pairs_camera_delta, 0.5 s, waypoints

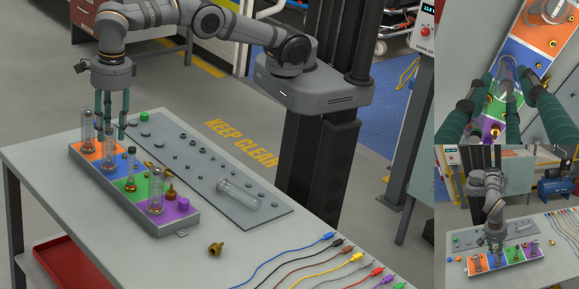R -274 -30 1704, -10 87 48, -32 -49 81, 44. Base. Camera 990, 9 -86 -50

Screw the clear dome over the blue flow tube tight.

position x=-1 y=+0 z=+1 rotation rx=+4.3 ry=-36.1 rz=-20.6 grip=-1 | base forward=+0 left=+0 turn_left=+0.0
